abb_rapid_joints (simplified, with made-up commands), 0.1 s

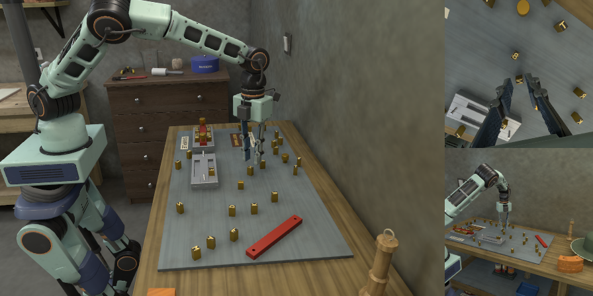R joints 38 48 48 83 -37 66 -29, 590 -83 73, 0 0 -100, 71 -70 0, 28. Torso joints 416. Base. Camera 460 -929 517, 5 90 -44, 100 -7 -3
MoveAbsJ [38.1,48.0,48.1,83.3,-37.5,65.6,-29.4], v10, fine, tool0;
g_MoveTo 27.9;
Set_torso [415.7];
Set_base [0.0,0.0,0.0];

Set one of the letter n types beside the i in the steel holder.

MoveAbsJ [38.0,48.1,47.8,83.5,-37.5,65.2,-28.9], v20, fine, tool0;
Set_base [0.0,-0.1,0.0];
